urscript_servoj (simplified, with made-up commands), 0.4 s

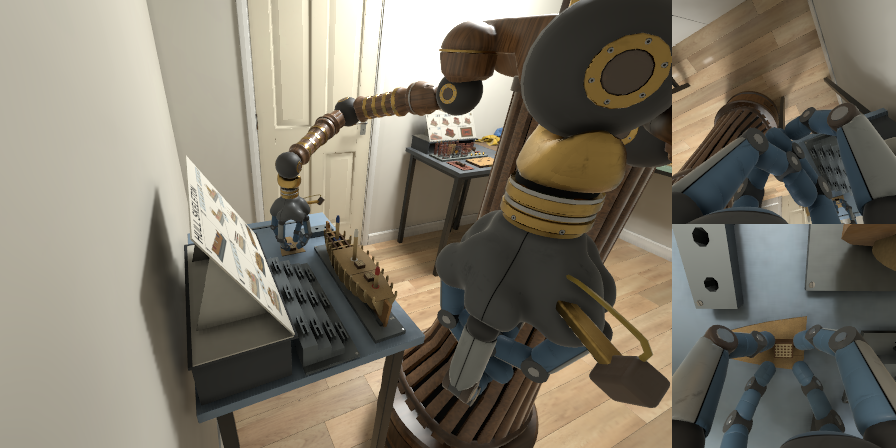R joints 72 76 -110 112 69 -78 -1, 563 -389 33, 0 0 -100, 70 71 0, 39, tips 0 -29 179, 29 0 179, 0 29 179, -29 0 179. L joints 73 93 -79 115 98 -99 -117, 581 411 357, -1 0 -100, 94 35 -1, 3, tips 0 15 165, -25 0 113, -1 -7 177, 15 0 151. Torso joints 382. Base. Camera 812 544 645, -36 -80 -49, -92 39 4
right: servoj([1.2645, 1.3340, -1.9157, 1.9588, 1.2123, -1.3553, -0.0199])
right: rq_move(205)
right: set_thumb([0.000, -0.029, 0.179])
right: set_index([0.029, 0.000, 0.179])
right: set_middle([0.000, 0.029, 0.179])
right: set_ring([-0.029, 0.000, 0.179])
left: servoj([1.2708, 1.6257, -1.3737, 1.9992, 1.7035, -1.7319, -2.0425])
left: rq_move(251)
left: set_thumb([0.000, 0.015, 0.165])
left: set_index([-0.025, 0.000, 0.113])
left: set_middle([-0.001, -0.007, 0.177])
left: set_ring([0.015, 0.000, 0.151])
set_torso([0.382])
set_base([0.000, 0.000, 0.0000])

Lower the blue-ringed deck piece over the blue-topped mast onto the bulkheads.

right: servoj([1.2620, 1.3349, -1.9312, 1.9539, 1.2048, -1.3382, -0.0170])
right: set_middle([0.000, 0.030, 0.180])
right: set_ring([-0.030, 0.001, 0.179])
left: rq_move(249)
left: set_thumb([0.000, 0.016, 0.166])
left: set_index([-0.026, 0.000, 0.113])
left: set_middle([0.000, -0.008, 0.177])
left: set_ring([0.018, 0.000, 0.149])
set_base([0.000, 0.000, -0.0004])
